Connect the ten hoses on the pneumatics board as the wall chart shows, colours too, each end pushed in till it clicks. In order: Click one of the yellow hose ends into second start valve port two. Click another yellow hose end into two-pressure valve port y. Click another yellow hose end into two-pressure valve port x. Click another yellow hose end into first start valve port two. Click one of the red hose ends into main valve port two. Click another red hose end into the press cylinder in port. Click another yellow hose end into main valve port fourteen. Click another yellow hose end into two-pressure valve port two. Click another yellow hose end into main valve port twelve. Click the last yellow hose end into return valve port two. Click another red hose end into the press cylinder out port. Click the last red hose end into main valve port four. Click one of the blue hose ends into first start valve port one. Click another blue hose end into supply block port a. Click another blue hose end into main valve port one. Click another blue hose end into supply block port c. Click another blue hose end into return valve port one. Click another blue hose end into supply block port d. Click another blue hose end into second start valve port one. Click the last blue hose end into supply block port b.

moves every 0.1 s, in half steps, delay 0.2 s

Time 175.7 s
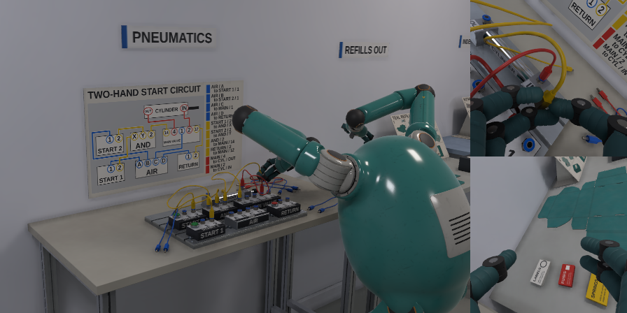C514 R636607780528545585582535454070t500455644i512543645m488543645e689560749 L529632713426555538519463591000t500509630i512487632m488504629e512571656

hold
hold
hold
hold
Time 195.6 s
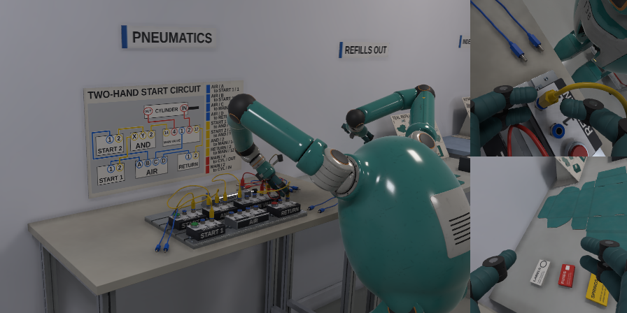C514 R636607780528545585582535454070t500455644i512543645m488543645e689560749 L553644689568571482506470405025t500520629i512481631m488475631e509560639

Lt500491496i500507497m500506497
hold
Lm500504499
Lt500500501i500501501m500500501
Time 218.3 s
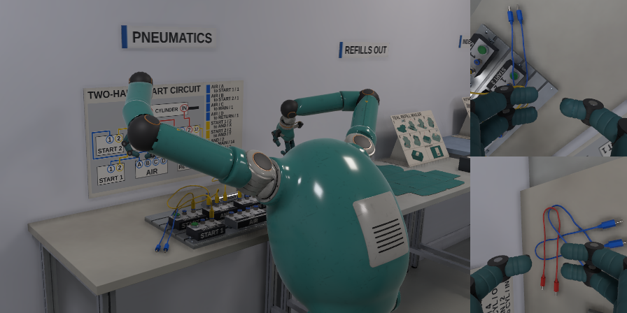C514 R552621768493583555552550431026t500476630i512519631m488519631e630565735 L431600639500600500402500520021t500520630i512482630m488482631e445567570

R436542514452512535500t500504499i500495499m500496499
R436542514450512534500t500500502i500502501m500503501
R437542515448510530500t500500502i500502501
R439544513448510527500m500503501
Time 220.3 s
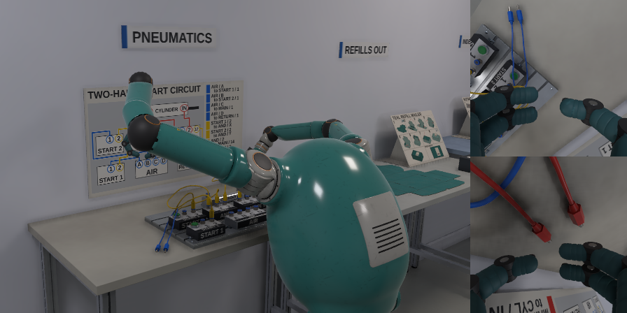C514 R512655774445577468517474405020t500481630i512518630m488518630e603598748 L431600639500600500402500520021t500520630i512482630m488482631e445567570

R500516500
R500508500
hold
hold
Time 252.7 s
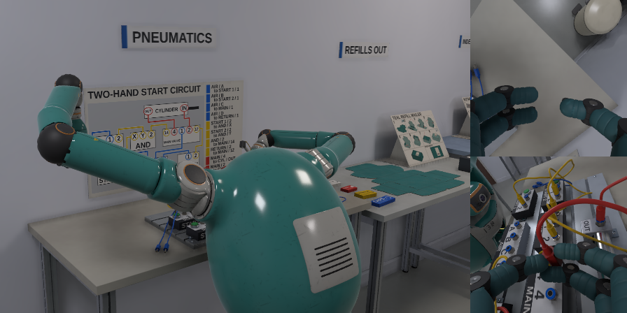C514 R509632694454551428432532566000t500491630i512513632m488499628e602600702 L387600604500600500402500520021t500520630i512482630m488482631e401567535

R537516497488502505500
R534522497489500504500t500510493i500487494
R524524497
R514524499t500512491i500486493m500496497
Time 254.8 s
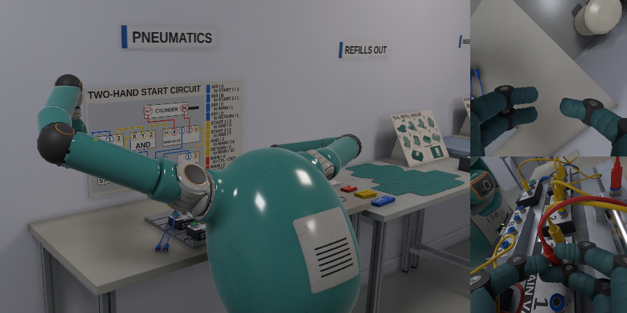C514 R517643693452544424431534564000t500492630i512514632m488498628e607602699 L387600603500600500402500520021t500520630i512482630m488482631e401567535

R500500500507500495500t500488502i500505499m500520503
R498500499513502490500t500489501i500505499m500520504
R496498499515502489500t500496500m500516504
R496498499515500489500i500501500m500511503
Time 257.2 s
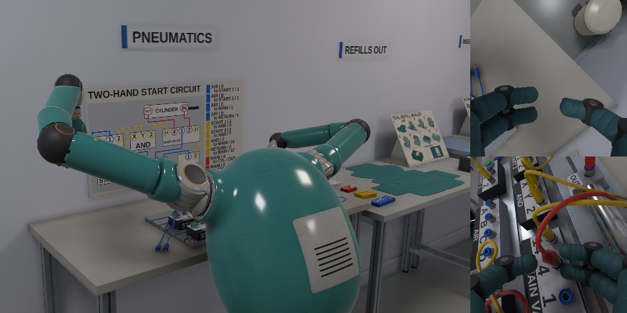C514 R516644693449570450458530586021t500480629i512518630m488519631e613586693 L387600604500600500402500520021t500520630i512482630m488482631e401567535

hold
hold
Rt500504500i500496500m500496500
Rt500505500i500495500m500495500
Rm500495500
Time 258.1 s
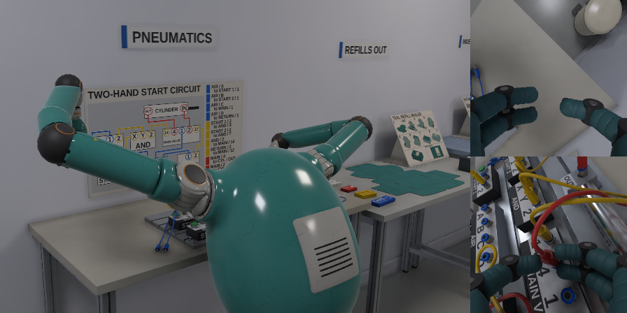C514 R516643693446570453462530588012t500485630i512513630m488515631e614584691 L387600604500600500402500520021t500520630i512482630m488482631e401567535

Rt500506496i500494497m500493497
Rt500513491i500488493m500486494
Rt500517487i500483490m500483491
Rt500517488
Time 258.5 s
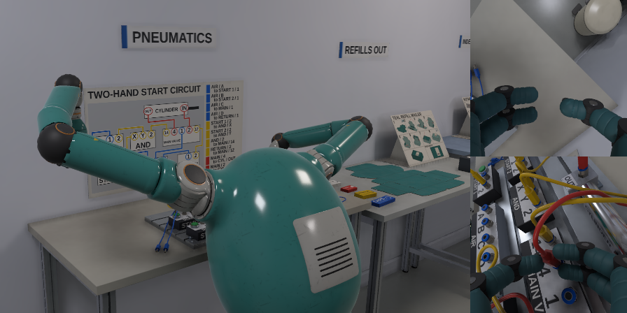C514 R516643693446570453462530588009t500487629i512512631m488516630e614584691 L387600604500600500402500520021t500520630i512482630m488482631e401567535

Rm500484492
Ri500484490
Rt500517487i500483490m500486494
hold
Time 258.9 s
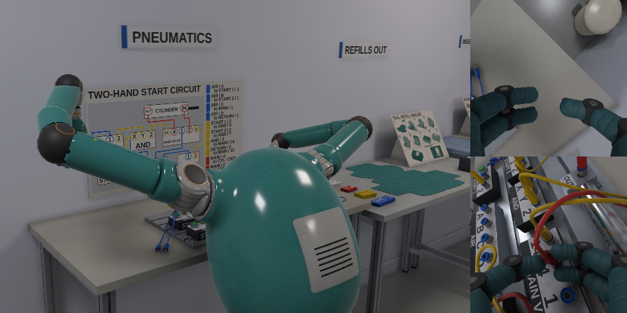C514 R516643693446570453462530588005t500489629i512510631m488512628e614584691 L387600604500600500402500520021t500520630i512482630m488482631e401567535

hold
R501500498
R503502500
R502506501t500518487i500481489m500492498
R500510503
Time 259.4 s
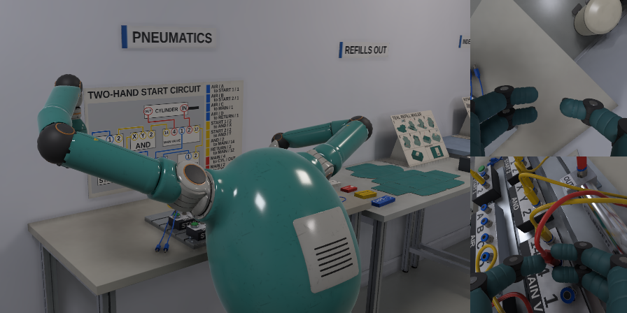C514 R516643693446570453462530588001t500490629i512511631m488505625e614584691 L387600604500600500402500520021t500520630i512482630m488482631e401567535

R500516503
R502520504
R502524504t500519486i500480488m500496498
R502526504
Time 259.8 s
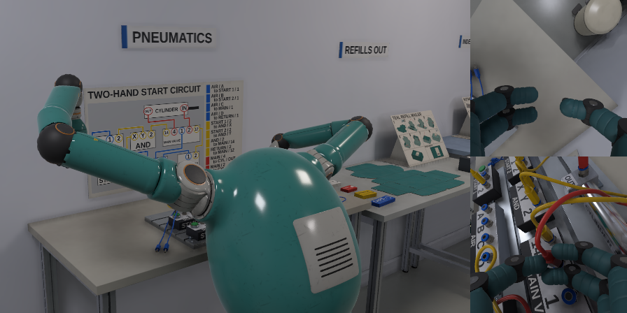C514 R516644693446570453462530588000t500490629i512511631m488500624e614584691 L387600603500600500402500520021t500520630i512482630m488482631e401567535

hold
hold
hold
hold
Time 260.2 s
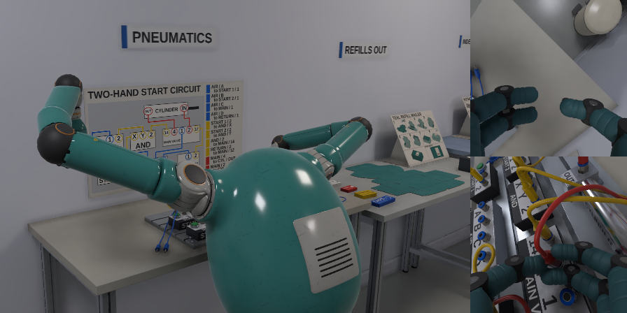C514 R516645693446570453462530588000t500490628i512511630m488499624e614585692 L387600603500600500402500520021t500520630i512482630m488482631e401567535

hold
R502508504
R502500504
R500498503
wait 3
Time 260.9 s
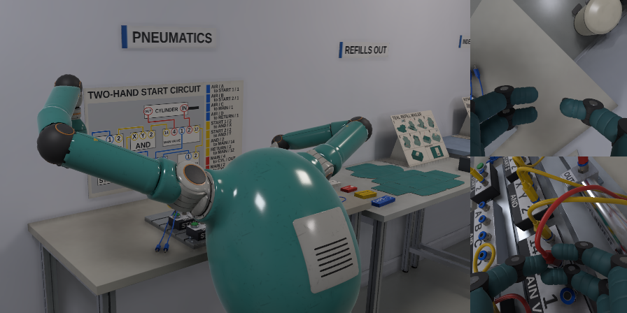C514 R516645693446570453462530587000t500491629i512511631m488500625e614585692 L387600604500600500402500520021t500520630i512482630m488482631e401567535

R502500501i500481489m500496498 L513510500498506499500
R502498501500500500500t500512491i500486492m500501501 L528520501495516496500
R503494503t500500498i500498497m500511504 L536526501492528494500
R509490508t500491500i500506499m500516505 L540528503492538491500
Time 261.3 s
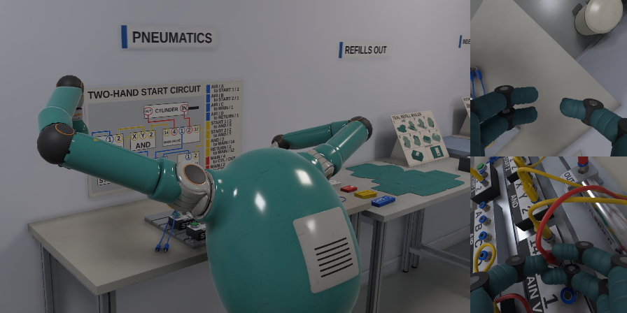C514 R516645693446570453462530588000t500491629i512511631m488500625e614584691 L388601603500600499402500522021t500520630i512482630m488482631e401567534

R524478521t500489501i500507499m500518505 L544532504492544488500
R540466534t500489501i500507499m500515503 L546534502490550487500
R550454546500504497500t500495501i500503500m500511502 L548536502490552484500
R556442548501510493500t500499500 L551538502490554481500
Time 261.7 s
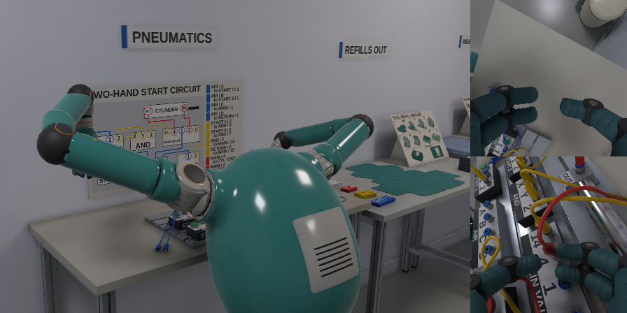C514 R520641696447570453462530587017t500482630i512517631m488516630e614582690 L398608604506599492414510550021t500520630i512482630m488482631e400568536

R550434534504524480500t500501500e515444452 L554540501491556479500
R538432517506538468500m500501500 L556542503494558476500e495496525
R536436507507548464500m500498500e514438438 L557544501495558472500e495496527
R539444507509550465500m500496499e517456441 L554542501495556472500
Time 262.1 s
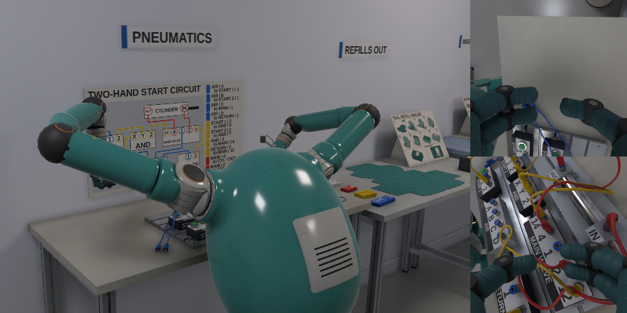C514 R531629704449576461477532592024t500480630i512519631m488524631e617572682 L410616604514597480444525579021t500520630i512482630m488482631e399568540

R540448508510552469500m500495499e520474446 L554544501496556471500
R542450509511552472500e520484452 L556544503499556470500
R543452511511554475500e519490456 L556544503500556466500
R543454511514556478500e518498463 L556546503501554464500
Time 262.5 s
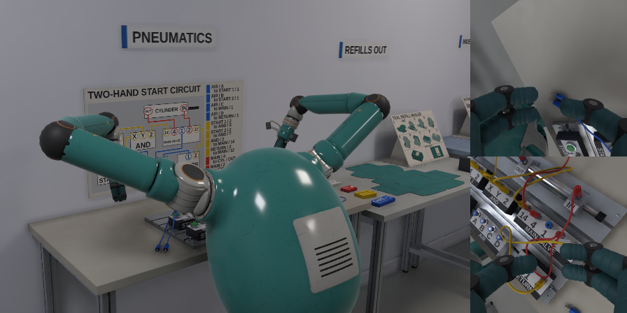C514 R540617706459590485520525595022t500480630i512519631m488520631e620561669 L422626604523592468489535593021t500520630i512482630m488482631e398568547

R545452512515558479500e520504467 L554546501503554463500
R546454511516556482500e518508476 L551546502503552463500
R543458511516548487500e517512483 L551546502506548463500
R538464511514538493500e515514492 L548544502506544463500
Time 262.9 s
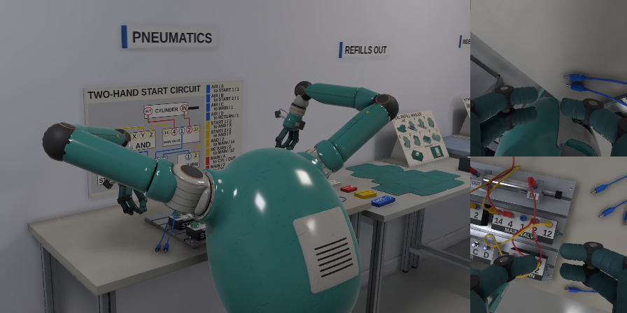C514 R550607709473596509561509579021t500480630i512519631m488519630e625560660 L434636604531585457536531588021t500520630i512482630m488482631e396571557

R526476506507522495500e510514501 L543542502506540465500
R513490503503508497500e503512505 L536538501505532470500
Re500506506 L528536501504520480500
L523534501503510490500
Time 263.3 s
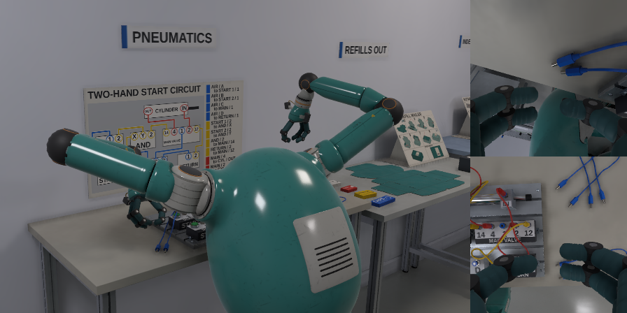C514 R557600711482596522578500563021t500480630i512519631m488518630e628563658 L444645604537577448569515571021t500520630i512482630m488482631e394577567

R500500500500500500500 L513522500501504496500
hold
hold
L500500500
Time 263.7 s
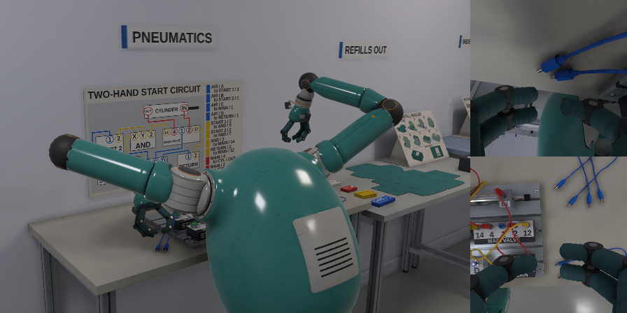C514 R557600711482596523578500563021t500480630i512519631m488518630e628564658 L448650604539575446575509566021t500520630i512482630m488482631e394581572

hold
hold
hold
L502500501
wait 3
L500526500500502500500
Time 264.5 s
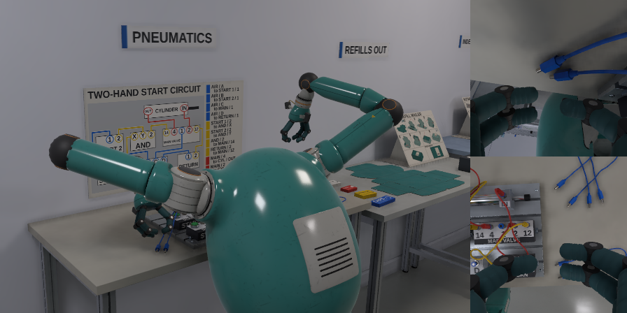C514 R557600711482596523578500563021t500480630i512519631m488518630e628564658 L449651604539575446575509566021t500520630i512482630m488482631e394581572

L499550502502504501500
L497548500
L498534499
L500522500
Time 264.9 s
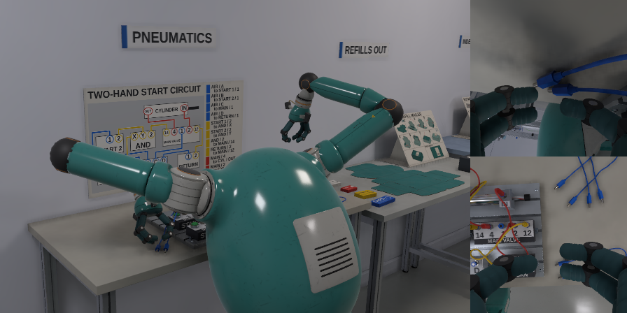C514 R557600711482596523578500563021t500480630i512519631m488518630e628564658 L448657604537575446576509565021t500520630i512482630m488482631e393584574

L500516500
hold
L500506500500500500500
hold
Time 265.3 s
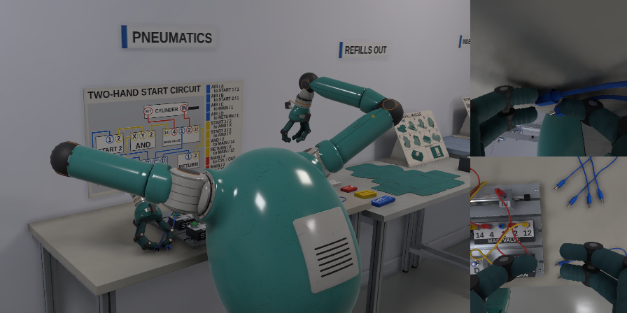C514 R558600711482596523578500563021t500480630i512519631m488518630e628564658 L448661604537575446576509565021t500520630i512482629m488482631e393587576

Li500499502
Lt500496500i500502502m500504500
Li500503502m500505500
Lt500495500m500505500
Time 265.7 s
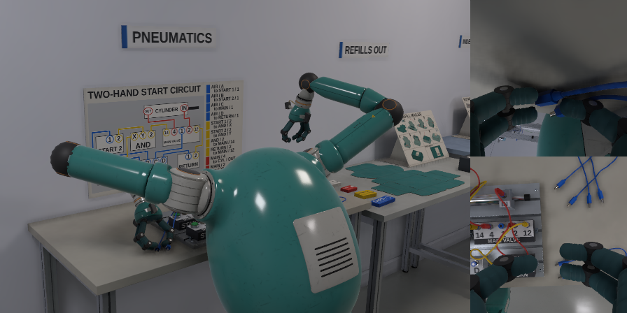C514 R558600711482596523578500563021t500480630i512519631m488518630e628564658 L448661604537575446576509565021t500520630i512482629m488482631e393587576

Lt500496500i500504501m500505500
Lt500497500i500504501m500505500
Lt500497500i500504501m500505500
Lt500497500i500499501m500505500
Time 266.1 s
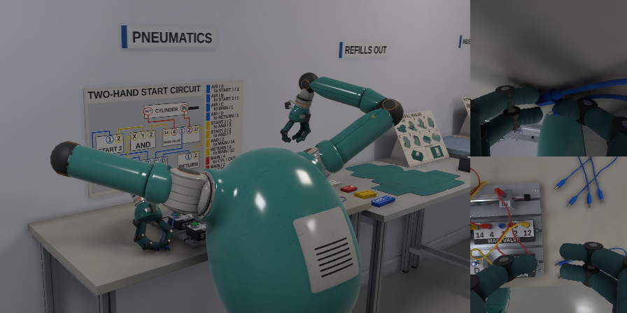C514 R557600711482596523578500563021t500480630i512519631m488518630e628564658 L448661604537575446576509565012t500514630i512483629m488488631e393587576

Lt500496500m500505500
Lt500496500m500505500
Lt500499500m500505500
Lt500502500i500499502m500505500
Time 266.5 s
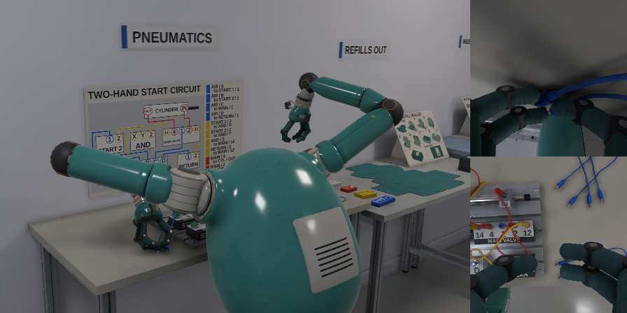C514 R558600711482596523578500563021t500480630i512519631m488518630e628564658 L448661604537576446576509565005t500511630i512483629m488494631e393587576

Lt500497497i500501500m500502498
Lt500489493i500507498m500507495
Lt500483488i500513495m500511491
Lt500483488i500515494m500512491
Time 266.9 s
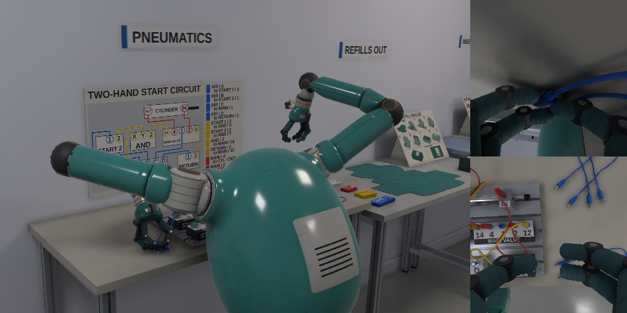C514 R558600711482596523578500563021t500480630i512519631m488518630e628564658 L448661604537575446576509565002t500509629i512483629m488498630e393587576

hold
Li500516493m500510493
hold
hold
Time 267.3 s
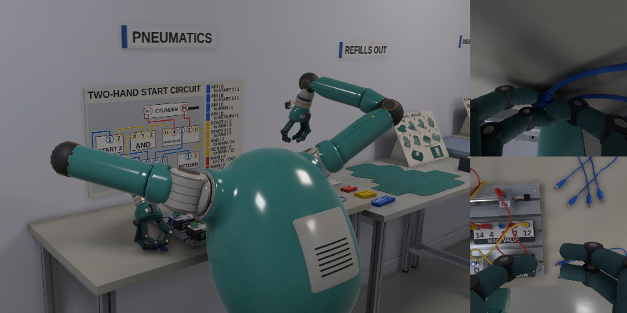C514 R558600711482596523578500563021t500480630i512519631m488518630e628564658 L448661604537575446576509565000t500506628i512483629m488502627e393587576

L499498502
L499492502
L500480500t500485489i500516493m500509494
L500468500t500488492i500513495m500507496e502480494
L500458500t500489492i500512495m500506496e505474491
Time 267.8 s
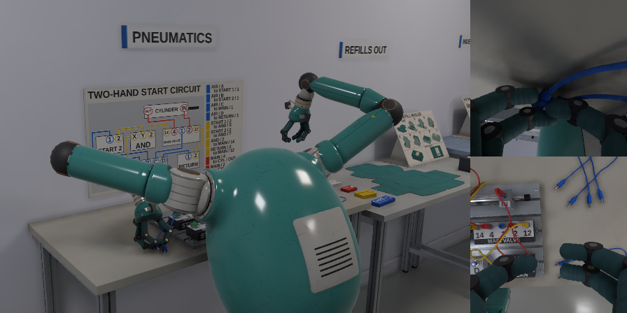C514 R557600711482596523578500563021t500480630i512519631m488518630e628564658 L448660604537575446576509565000t500506628i512483629m488502627e393587576

L500450500i500513495m500507496e505472488
L501452498498494506500
L498454499498486514500
L496452499499476520500
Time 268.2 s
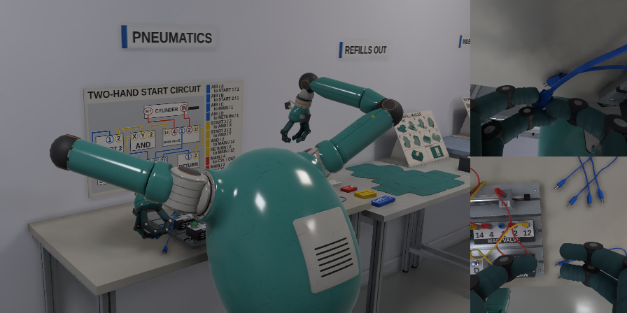C514 R557600711482596523578500563021t500480630i512519631m488518630e628564659 L448650604537576446575509565000t500506628i512483630m488502628e394582573

L494442498496468526500
L490430497497460531500
L483424496498456533500t500487491i500514494m500508495
L477420493499452536500t500488491i500513494e515456442
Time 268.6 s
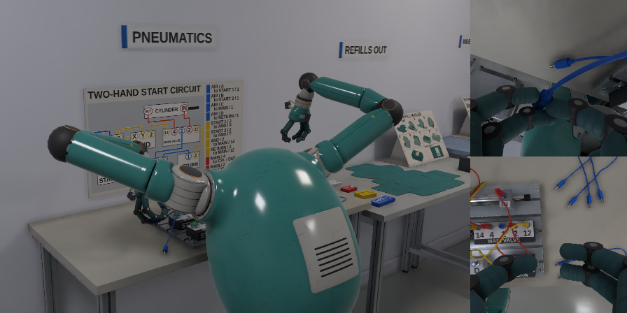C514 R557600711482596523578500563021t500480630i512519631m488518630e628564658 L447639604534581452558522578000t500506629i512483630m488502628e395574567

L470420492499448536500t500486489i500514493m500509494e518460442
L464422493501446533500t500484487i500516492m500510492e517472441
L460426492502446531500t500483486i500517491m500511491e514482444
L455428491501444530500
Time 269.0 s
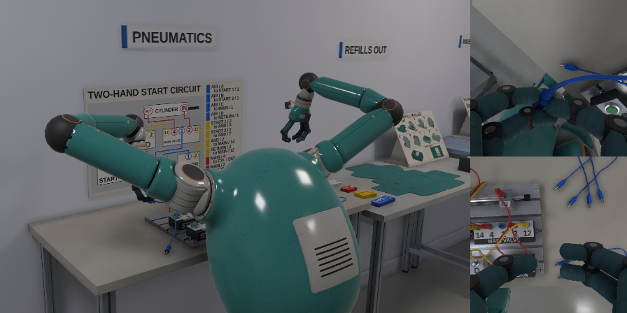C514 R557600711482596523578500563021t500480630i512519631m488518630e628564658 L441622603527589465518531593000t500506629i512483630m488502629e398565555

L450430491502442528500t500484488i500516492m500510493
L447434491505442525500t500486489i500515493m500508494
L442436490506442524500t500487491i500513494m500507495
L440440491507442522500t500488491e502512473
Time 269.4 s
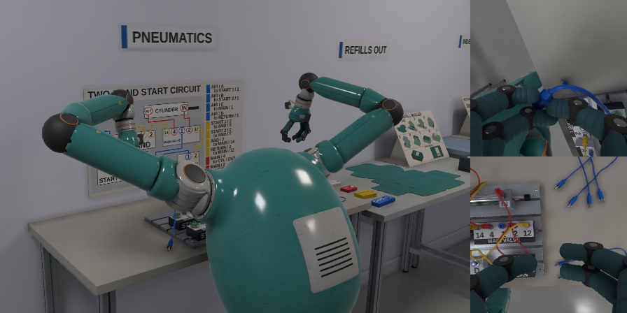C514 R557600711482596523578500563021t500480630i512519631m488518630e628564658 L431606601520595478471527592000t500506629i512483630m488502628e401563544

L438444492509442521500t500491494i500510496m500504497e500514479
L440448499509442518500t500489492i500511495m500506496
L453452509508440515500t500487491i500513494m500508495
R500500500 L491472523502440504500
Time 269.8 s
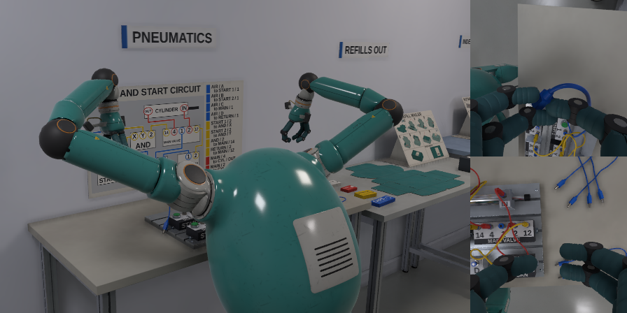C514 R557600711482596523578500563021t500480630i512519631m488518630e628564658 L418593600512599492431514571000t500506629i512483630m488502629e402565537

L532496533494442492500
L557514535487442484500
L565520532484442481500t500486488i500515492m500509493
L566522530483442480500t500484487i500517491m500511492
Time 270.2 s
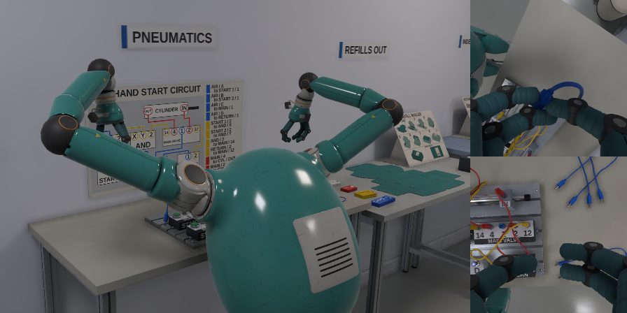C514 R557600711482596523578500563021t500480630i512519631m488518630e628564658 L419589605514599496407515534000t500506629i512483631m488502629e402563539

L568524529480442480500t500482485i500518490m500512491
L566526527476444482500
L566528527473444482500t500483486
L566528527473446482500i500519490
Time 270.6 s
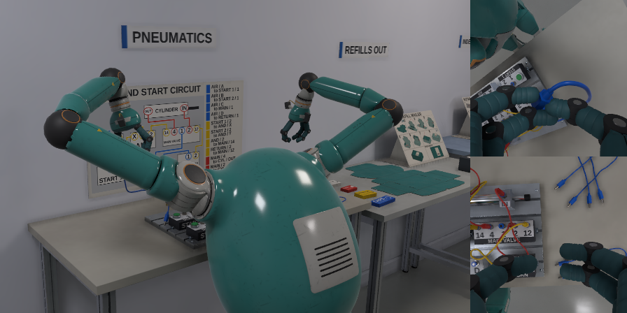C514 R557600711482596523578500563021t500480630i512519631m488518630e628564658 L434594611530595492405530489000t500505629i512483631m488503628e402561545

L567530526470446482500
L566530525467448483500
L564532526466450484500
L564534526463450484500
